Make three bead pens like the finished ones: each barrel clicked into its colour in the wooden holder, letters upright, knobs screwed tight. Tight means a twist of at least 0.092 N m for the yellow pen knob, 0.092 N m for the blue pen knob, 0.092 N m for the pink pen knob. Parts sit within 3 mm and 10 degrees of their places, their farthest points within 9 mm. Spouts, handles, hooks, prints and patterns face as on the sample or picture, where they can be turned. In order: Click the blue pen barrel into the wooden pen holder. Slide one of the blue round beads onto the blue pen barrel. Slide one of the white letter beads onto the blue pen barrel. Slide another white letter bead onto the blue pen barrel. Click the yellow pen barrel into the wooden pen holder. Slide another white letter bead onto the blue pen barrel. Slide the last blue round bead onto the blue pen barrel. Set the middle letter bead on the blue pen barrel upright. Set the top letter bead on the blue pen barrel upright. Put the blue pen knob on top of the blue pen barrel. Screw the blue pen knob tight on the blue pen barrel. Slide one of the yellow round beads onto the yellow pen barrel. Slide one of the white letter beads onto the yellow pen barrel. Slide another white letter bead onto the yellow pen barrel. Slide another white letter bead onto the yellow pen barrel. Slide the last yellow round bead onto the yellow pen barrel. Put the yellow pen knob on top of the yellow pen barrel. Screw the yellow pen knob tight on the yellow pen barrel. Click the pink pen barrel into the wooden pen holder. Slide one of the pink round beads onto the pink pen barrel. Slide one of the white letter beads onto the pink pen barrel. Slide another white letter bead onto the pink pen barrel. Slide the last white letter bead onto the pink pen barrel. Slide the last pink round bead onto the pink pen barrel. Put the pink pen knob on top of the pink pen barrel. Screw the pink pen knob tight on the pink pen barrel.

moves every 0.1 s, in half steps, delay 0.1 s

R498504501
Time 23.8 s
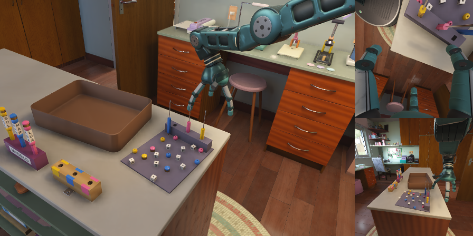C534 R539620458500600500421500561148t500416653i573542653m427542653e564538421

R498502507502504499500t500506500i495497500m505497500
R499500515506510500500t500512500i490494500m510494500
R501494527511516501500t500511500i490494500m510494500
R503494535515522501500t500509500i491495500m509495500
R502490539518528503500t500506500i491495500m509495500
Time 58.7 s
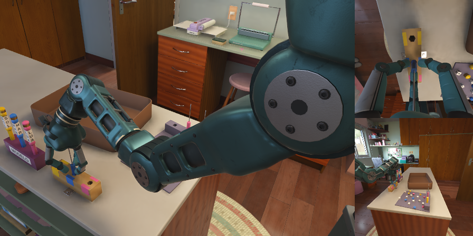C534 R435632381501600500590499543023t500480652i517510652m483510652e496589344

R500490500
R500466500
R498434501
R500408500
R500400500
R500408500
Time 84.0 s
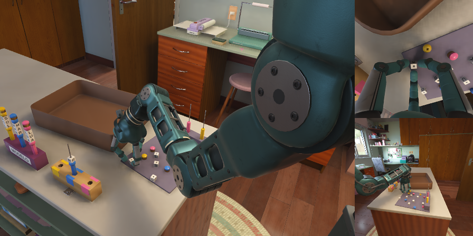C534 R472645406500600500600500500020t500481651i515508651m484509651e517596346

Rt500502499i497498499m503498499
R500504500t500498501i505503502m497502502
Ri504502501
hold
hold
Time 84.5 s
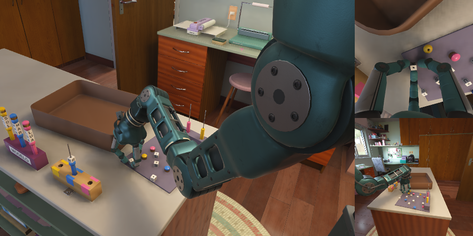C534 R472645406500600500600500500023t500480652i517510652m483510652e517596346

hold
Rt500504500i497498500m504497500
hold
Rt500504500i496498500
Rt500500501i499500500
Rt500503498i496498498m505497497
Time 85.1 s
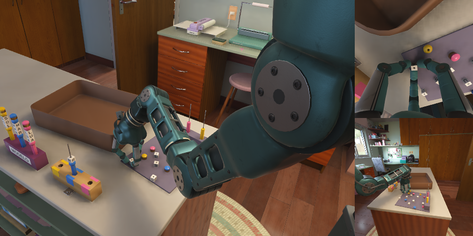C534 R472645406500600500600500500016t500484653i515508652m486508653e517596346

Rt500505498i494496497m507496496
R500490500t500504498i495497498m506497497
R499470498i495497498
R492446496500496500500
R482426489500492500500t500504499
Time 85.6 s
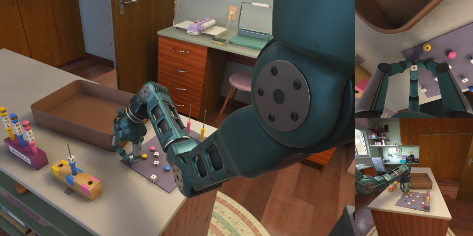C534 R472641405500600500600500500013t500485652i514508652m488507652e517596346

R468416479500486500500
R455418471500482500500t500504498i495497497
R446424463500478500500m506497498
R438432457497474499500t500504498
R432438455497470499500
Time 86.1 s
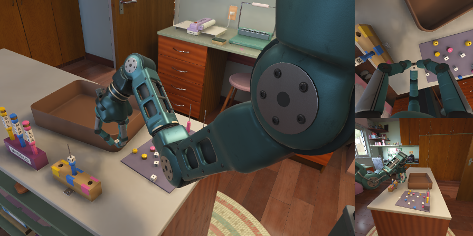C534 R460618397500600500598500519013t500485652i513508651m488507652e508591350

R429444452500470500500
R427450450500470500500
R426456448498468501500
R432464455498470501500
R446474465500478500500
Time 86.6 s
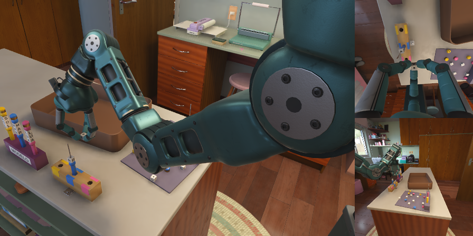C534 R441605385500600500589500545013t500485652i513508651m488507652e494583351

R463484476500484500500
R479492486
R489498493499496503500
hold
R500502500
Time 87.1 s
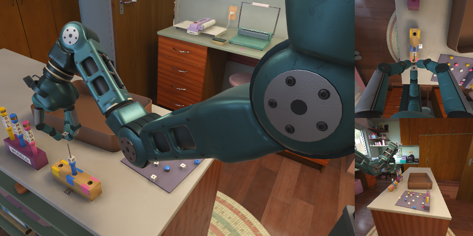C534 R435602381499600500585501552013t500485652i513508651m488507652e490580350

hold
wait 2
R500516500500502500500
R501528502499506498500
R501528502
R500520500
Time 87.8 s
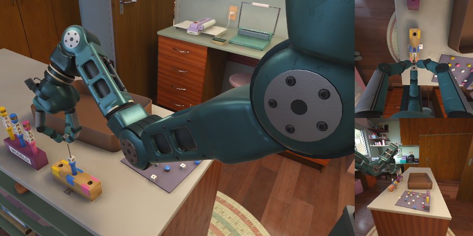C534 R435605381500600499587500550013t500485652i513508651m488507652e491581349

R499516498503500501500
R500516500
hold
hold
hold
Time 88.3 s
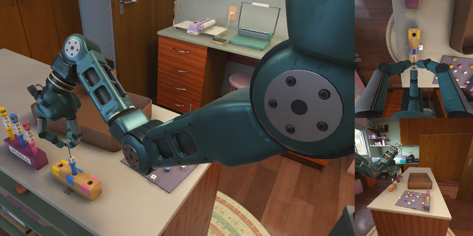C534 R435609381500600500587500550013t500485652i513508651m488507652e492583348

R500520500
R500536500
R502546499i495496498m506496497
R500542500i496496498
R500534500i495496498
